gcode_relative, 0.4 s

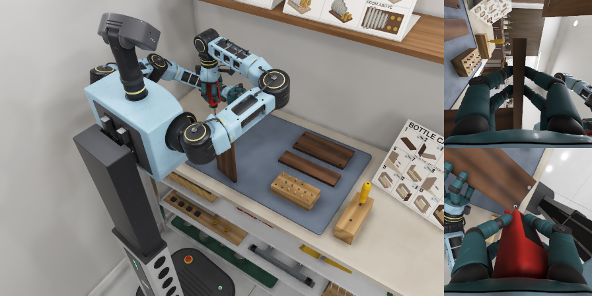R 360 10 430, -2 -1 -100, -87 -50 2, 16, tips 20 -15 128, 19 17 130, -19 19 130, -19 -17 129. L 542 6 281, -3 -100 6, 1 6 100, 8, tips 18 12 130, 19 -12 130, -19 -13 130, -19 12 130. Base. Camera -395 -849 1291, 47 53 -71, 69 -72 -8

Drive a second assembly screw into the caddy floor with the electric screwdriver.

T1 G91 G1 X-0.2 Y0.5 Z5.4 A-0.1 B0.1 C4.6 S0.2
T2 G91 G1 X0.5 Y0.2 Z-0.3 A0.0 B0.0 C0.0 S0.0
